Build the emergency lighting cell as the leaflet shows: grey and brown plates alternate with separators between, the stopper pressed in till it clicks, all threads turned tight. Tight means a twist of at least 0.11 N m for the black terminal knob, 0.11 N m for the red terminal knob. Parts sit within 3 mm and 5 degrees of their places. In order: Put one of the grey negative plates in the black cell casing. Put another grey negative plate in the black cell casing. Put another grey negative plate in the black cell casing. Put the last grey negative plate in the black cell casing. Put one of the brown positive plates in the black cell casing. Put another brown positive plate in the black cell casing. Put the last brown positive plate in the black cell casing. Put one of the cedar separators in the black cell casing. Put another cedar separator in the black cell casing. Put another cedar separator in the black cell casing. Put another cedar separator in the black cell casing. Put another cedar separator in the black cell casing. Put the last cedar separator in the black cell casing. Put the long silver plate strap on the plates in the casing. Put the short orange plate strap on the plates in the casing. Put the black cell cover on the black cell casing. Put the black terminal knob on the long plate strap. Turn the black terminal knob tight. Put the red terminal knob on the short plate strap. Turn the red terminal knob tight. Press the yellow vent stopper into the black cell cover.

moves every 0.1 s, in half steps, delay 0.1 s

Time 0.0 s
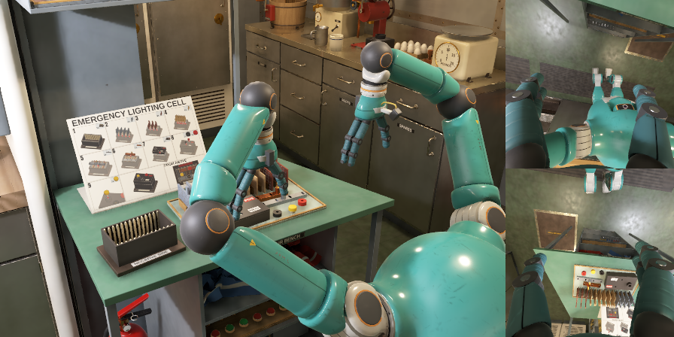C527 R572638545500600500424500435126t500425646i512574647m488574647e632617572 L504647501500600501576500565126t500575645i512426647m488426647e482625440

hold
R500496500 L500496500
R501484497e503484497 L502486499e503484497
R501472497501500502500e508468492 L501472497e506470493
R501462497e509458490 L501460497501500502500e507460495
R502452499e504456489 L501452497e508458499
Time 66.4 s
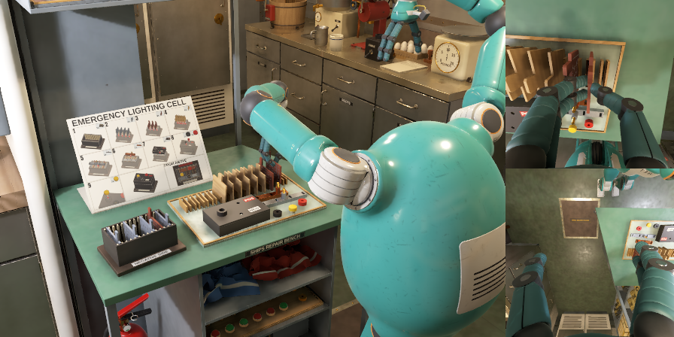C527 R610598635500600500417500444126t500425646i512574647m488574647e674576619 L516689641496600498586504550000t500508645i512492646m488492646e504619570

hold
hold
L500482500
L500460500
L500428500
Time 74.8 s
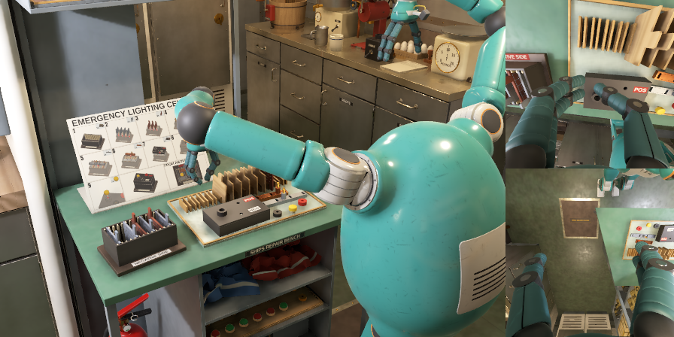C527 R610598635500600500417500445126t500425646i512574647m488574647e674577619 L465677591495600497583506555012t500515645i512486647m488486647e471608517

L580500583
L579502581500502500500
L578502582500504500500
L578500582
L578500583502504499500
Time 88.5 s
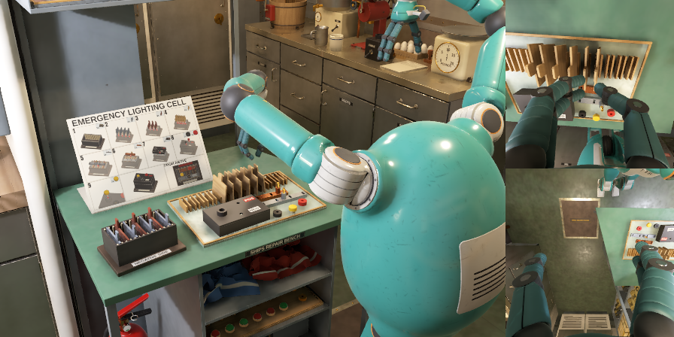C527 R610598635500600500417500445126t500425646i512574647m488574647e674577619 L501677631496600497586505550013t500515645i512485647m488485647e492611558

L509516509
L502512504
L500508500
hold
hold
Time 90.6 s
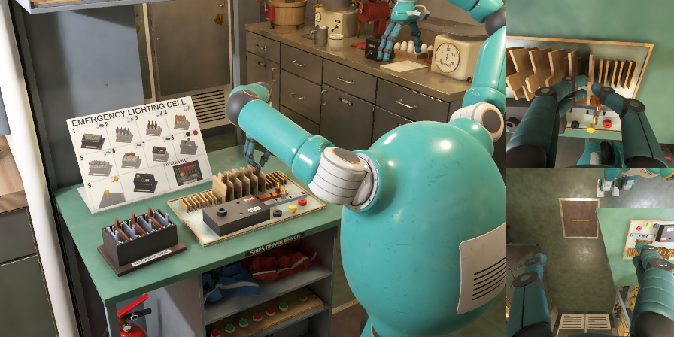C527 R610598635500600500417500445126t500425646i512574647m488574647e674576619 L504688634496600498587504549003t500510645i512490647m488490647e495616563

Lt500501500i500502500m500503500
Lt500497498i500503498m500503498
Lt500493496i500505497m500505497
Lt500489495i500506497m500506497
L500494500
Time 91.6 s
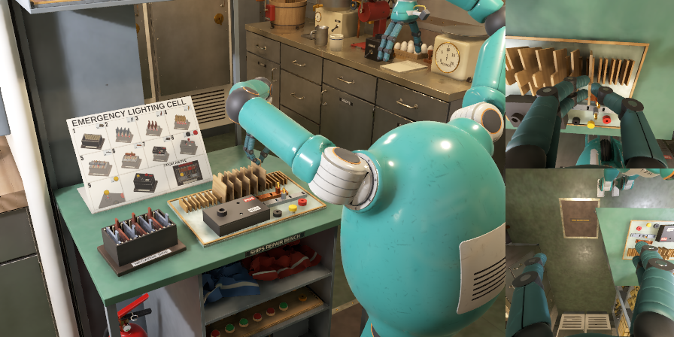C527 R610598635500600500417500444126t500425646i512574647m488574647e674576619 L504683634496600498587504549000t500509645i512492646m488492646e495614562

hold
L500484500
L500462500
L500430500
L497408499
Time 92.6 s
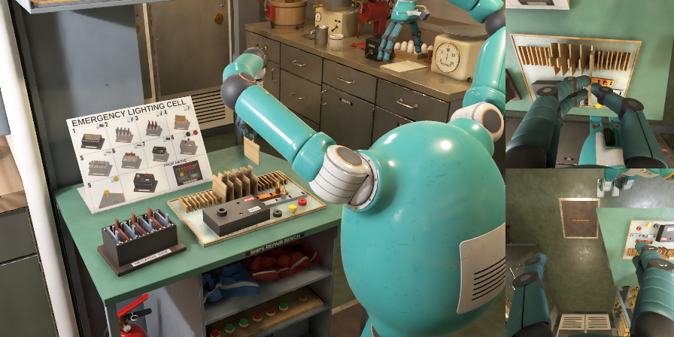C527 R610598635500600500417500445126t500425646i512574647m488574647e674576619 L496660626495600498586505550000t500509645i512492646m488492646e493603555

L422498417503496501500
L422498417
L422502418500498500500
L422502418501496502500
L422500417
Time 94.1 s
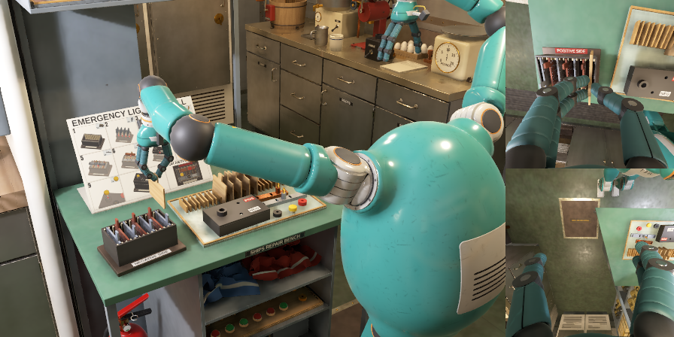C527 R610599635500600500417500445126t500425646i512574647m488574647e674577619 L433660558492600504582504557000t500509645i512492646m488492646e472606492

L423500420501496502500
L427504423501496502500
L442504438
L462512458501498502500
L479524477
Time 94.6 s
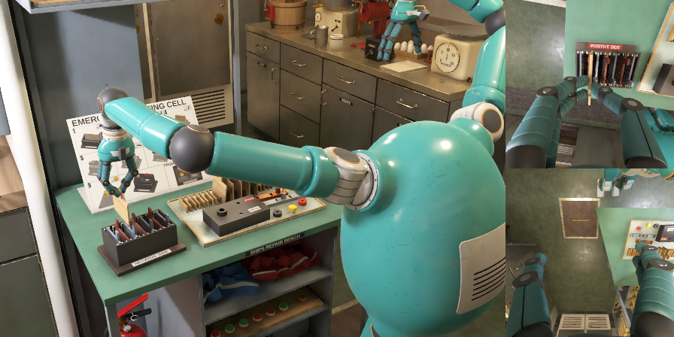C527 R610598635500600500417500445126t500425646i512574647m488574647e674576619 L415660539491599505580504559000t500509645i512492646m488492646e472608484

L489534490501500502500
L496528495
L499516498
hold
L501502502
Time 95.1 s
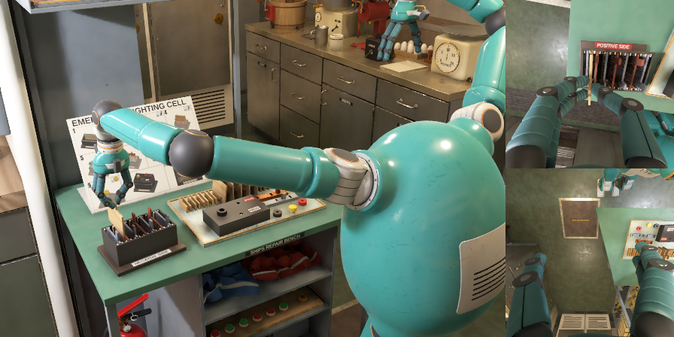C527 R610598635500600500417500445126t500425646i512574647m488574647e674576619 L412666536490599506580505560000t500509645i512492646m488492646e472610482

hold
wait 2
L500506500500502500500
L499512498
L499516498498502501500
L499518498
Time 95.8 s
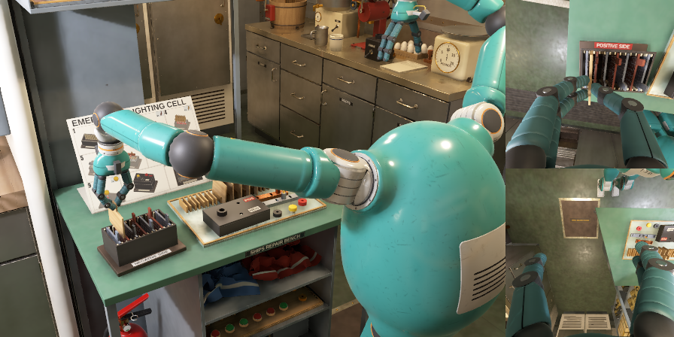C527 R610598635500600500417500445126t500425646i512574647m488574647e674576619 L412668536490599506581505559000t500509645i512492646m488492646e472611482

L502518499
L503518497
L500520500497500497500
L496526506493500494500
L492534512490500491500e489506544
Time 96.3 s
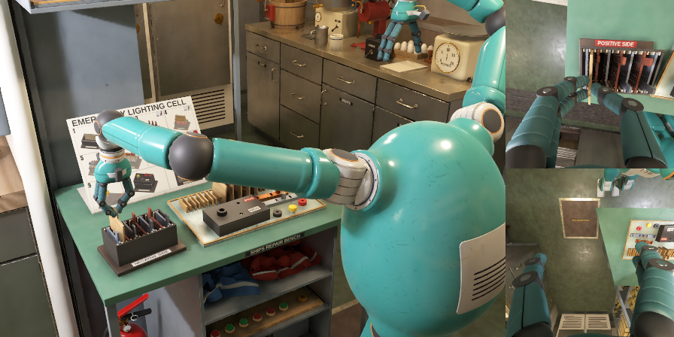C527 R610598634500600500417500444126t500425646i512574647m488574647e674576619 L412673536490599504581505558000t500509645i512492646m488492646e472612483

L491542510488500492500e486508552
L495546509
L499544503497500499500
L501532497
L500518500t500492496i500507497m500507497
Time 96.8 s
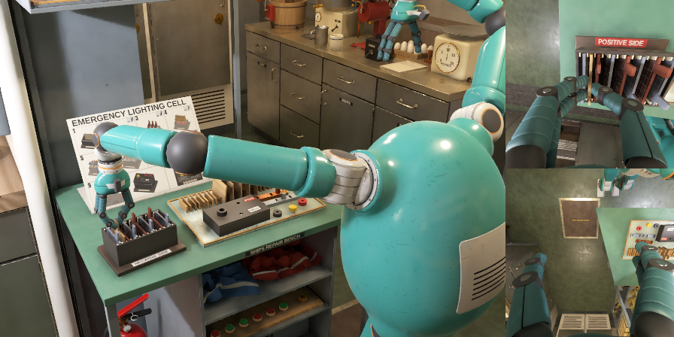C527 R610598635500600500417500444126t500425646i512574647m488574647e674576619 L411684538496600497581505558000t500509645i512492646m488492646e469614492

hold
hold
hold
hold
Lt500496499i500503499m500503499
Lt500499500i500501500m500500501
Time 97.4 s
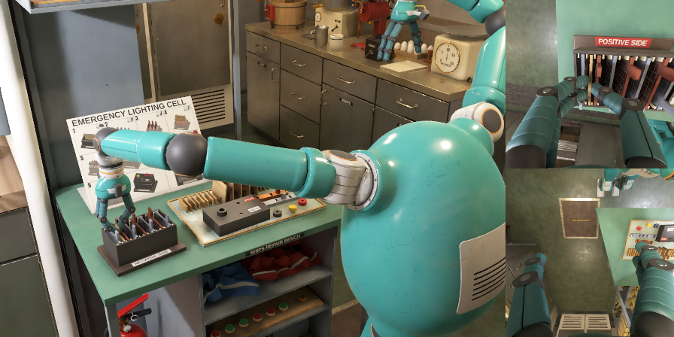C527 R610598635500600500417500445126t500425646i512574647m488574647e674576619 L411686538496600497581505558000t500509645i512492646m488492646e469615492

Lt500501500i500498500m500498500
Lt500503500i500497500m500497500
Lt500504499i500496499m500496499
Li500497500
Lt500502500m500497500
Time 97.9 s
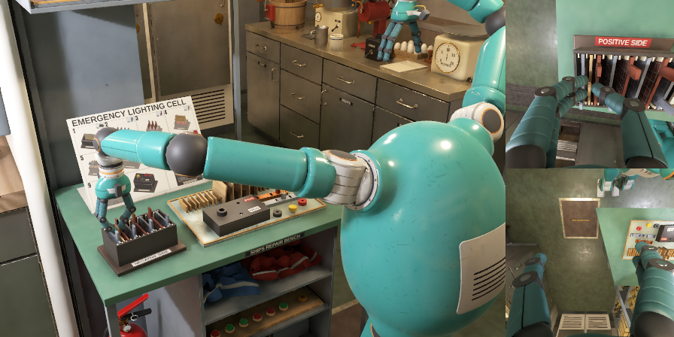C527 R610598635500600500417500445126t500425646i512574647m488574647e674576619 L411686538496600497581505558006t500512645i512489646m488489647e469615492

Lt500502500i500498500
L500492500
L500476500i500499500
L508462508
L521456523
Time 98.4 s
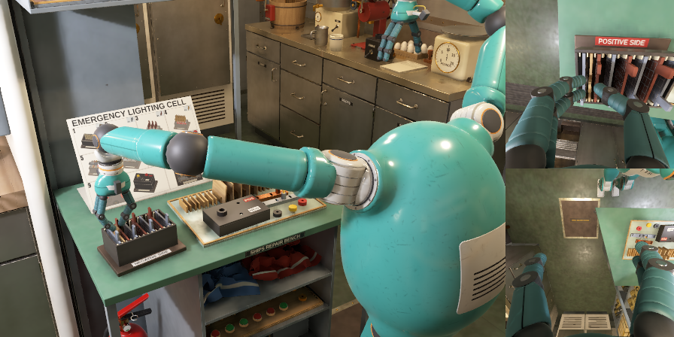C527 R610598635500600500417500445126t500425646i512574647m488574647e674576619 L411683538496600497581505558011t500515645i512486646m488486646e469615492

L541466543500502500500
L559484564t500500501
L572496578500502500500
L576500582499504498500e500488530
L578500582e501486537
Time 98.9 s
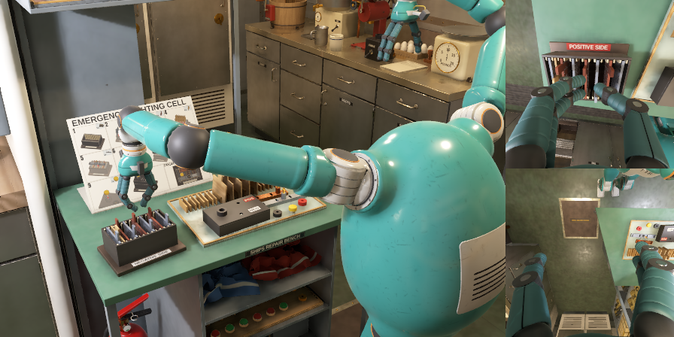C527 R610598635500600500417500445126t500425646i512574647m488574647e674576619 L425677553495600497582506556012t500515646i512486646m488486646e470611493

L578500582502502499500e501488541
L578498582502502499500
L578500582
L578504582499504498500
L576502582
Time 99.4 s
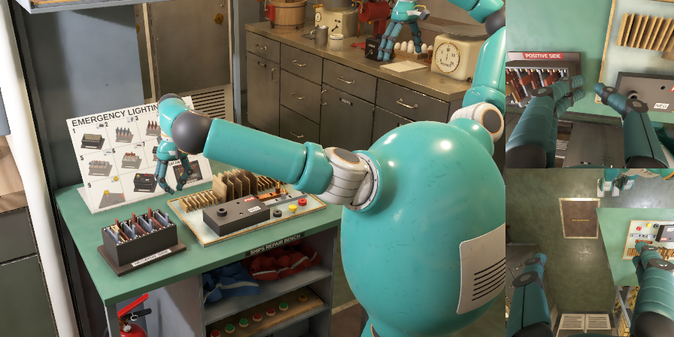C527 R610598634500600500417500445126t500425646i512574647m488574647e674576619 L446677576496600497584505555012t500515646i512486646m488486646e470608506

L576500582502502499500
L577500580502502499500e516492570
L578500582e521492578
L576500582500504500500e526496578
L576500582
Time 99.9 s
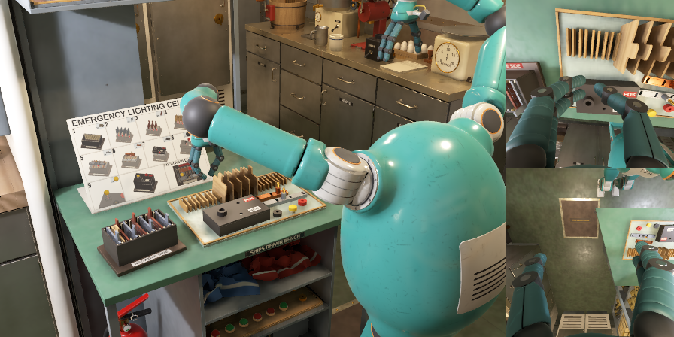C527 R610598634500600500417500444126t500425646i512574647m488574647e674576619 L467677598496600497585505552012t500515646i512486646m488486646e473607525

L576500582502502499500
L578500582502502499500
L577500580
L571500576500504500500
L563502568
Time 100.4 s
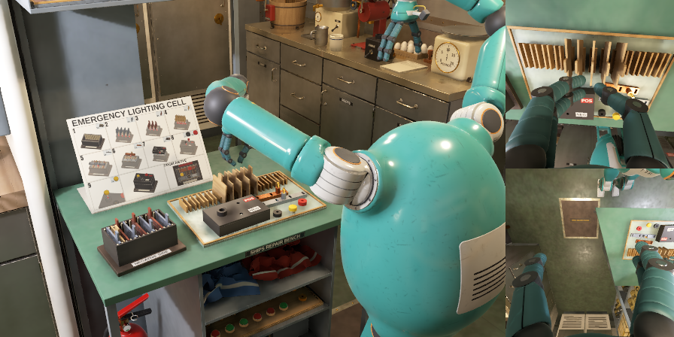C527 R610598635500600500417500445126t500425646i512574647m488574647e674576619 L488677620496600497586505550012t500515646i512486646m488486646e483609546

L549506551
L527514527
L509518511
L501514502e501500502
L500508500e500496500
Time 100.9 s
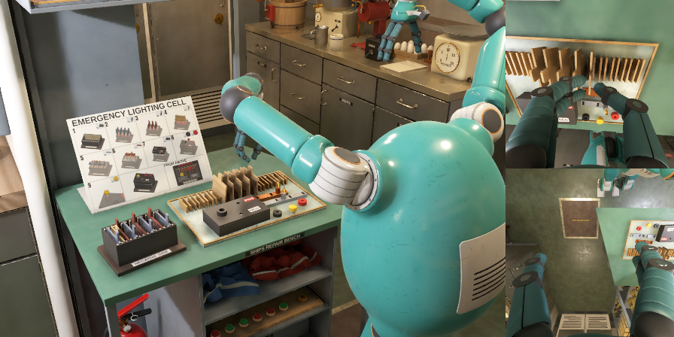C527 R610598635500600500417500444126t500425646i512574647m488574647e674576619 L497680630496600497587505549012t500515646i512486646m488486646e492612558

hold
hold
hold
hold
hold
L503514501
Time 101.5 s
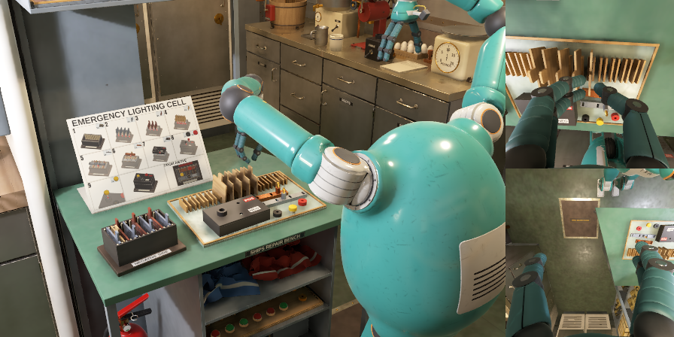C527 R610598635500600500417500444126t500425646i512574647m488574647e674577619 L497680630496600498587504549012t500515646i512486646m488486646e492612558

L503528501
L503534501
L500530500t500495500i500503500m500504500
L500520500t500494500i500504500m500505500
L500508500t500494500i500504500
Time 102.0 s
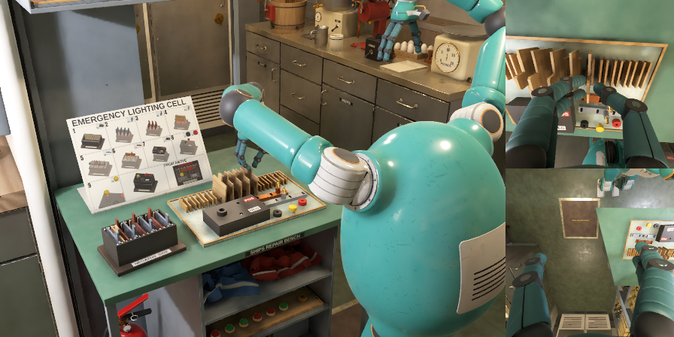C527 R610598635500600500417500445126t500425646i512574647m488574647e674577619 L497687630496600497587505549008t500513646i512487646m488488647e491615559

Lt500494500i500504500m500505500
Lt500497500i500504500m500505500
Lt500498499i500501500m500501500
Lt500495497i500503498m500504498
Lt500491495i500505497m500506496
Lt500489495i500507497m500508496
L500492500
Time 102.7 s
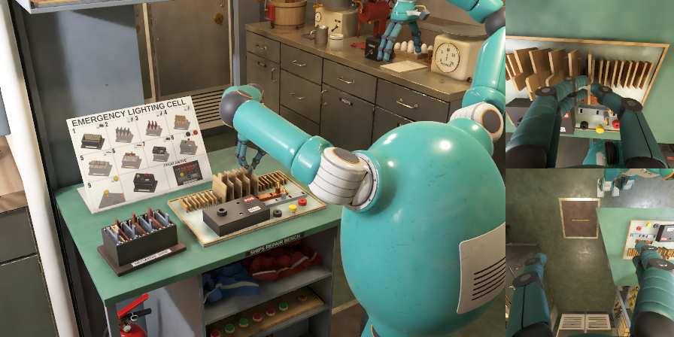C527 R610598635500600500417500445126t500425646i512574647m488574647e674577619 L497688630496600497587505549000t500508646i512490646m488491647e491615559

L500484500
L500478500t500491496
L500478500
L500486500
hold
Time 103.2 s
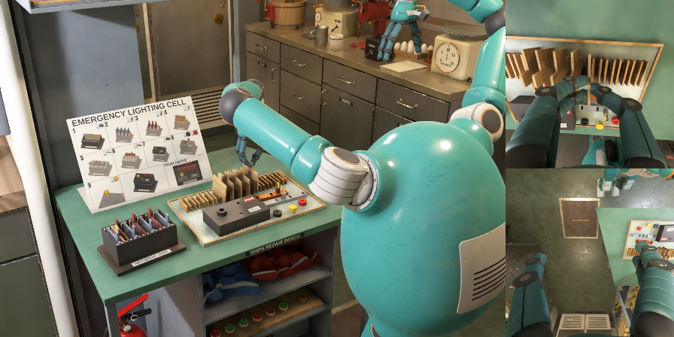C527 R610598635500600500417500444126t500425646i512574647m488574647e674577619 L497684630496600498587504549000t500508645i512490646m488491646e491613559

hold
L500484500
L500462500
L501430502
L499408498
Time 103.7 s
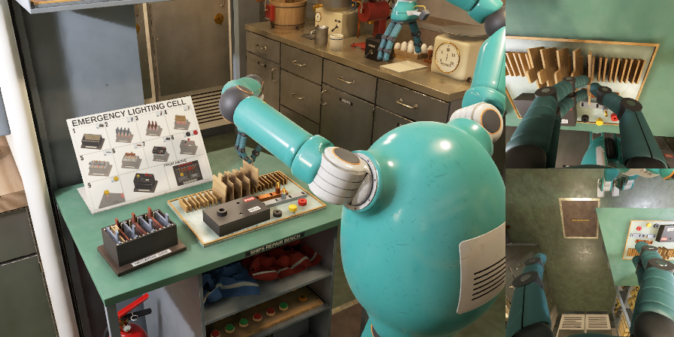C527 R610598635500600500417500445126t500425646i512574647m488574647e674577619 L497679630496600498587504549000t500508645i512490646m488491646e492612558

L491410489
L476430476501498502500
L455460452e470470448
L436482430503498501500e454476426
L427496419502496499500
